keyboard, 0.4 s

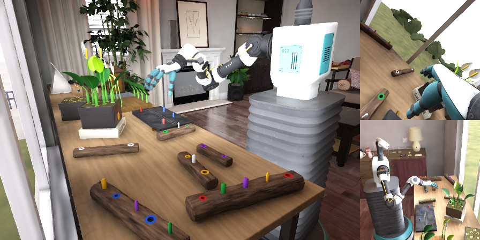R -85 182 931, -33 93 -18, -67 -37 -65, 96, tips 15 -12 123, 21 106 124, 4 106 125, -13 107 122, -28 104 102. Base. Camera 383, -1 32 95, 100 2 0

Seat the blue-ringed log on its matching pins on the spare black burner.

B 74 54 12.9
